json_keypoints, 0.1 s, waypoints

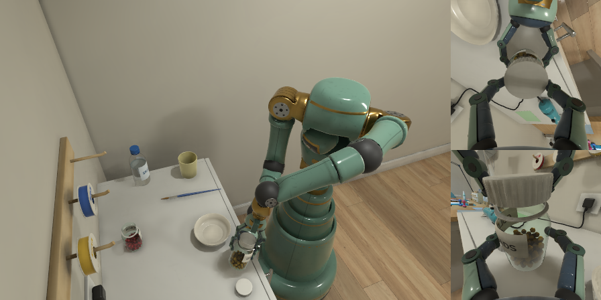R 507 -133 66, 98 7 16, 4 -98 18, 47, tips 0 -31 95, 0 27 96. L 496 -122 116, 26 -16 -95, -11 97 -20, 39, tips 0 25 96, 0 -25 96. Camera 932 6 842, -69 -31 -66, -42 91 1
{"right": {"points": [388.9, -141.5, 46.5, 505.6, -99.9, 60.1, 508.3, -165.8, 72.2], "thumb": [0.0, -31.1, 95.4], "index": [0.0, 27.0, 96.1]}, "left": {"points": [464.4, -102.4, 229.8, 492.5, -93.4, 109.9, 499.1, -150.4, 121.4], "thumb": [0.0, 24.9, 95.6], "index": [0.0, -24.5, 96.4]}}

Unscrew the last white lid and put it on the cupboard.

{"right": {"points": [388.9, -140.6, 47.9, 506.0, -106.4, 62.8, 508.1, -158.0, 72.2], "thumb": [0.0, 7.0, 81.4], "index": [0.0, -18.3, 66.4]}, "left": {"points": [462.4, -101.3, 237.4, 489.1, -100.2, 118.3, 497.6, -142.3, 128.0], "thumb": [0.0, 6.9, 91.6], "index": [0.0, 0.4, 88.4]}}
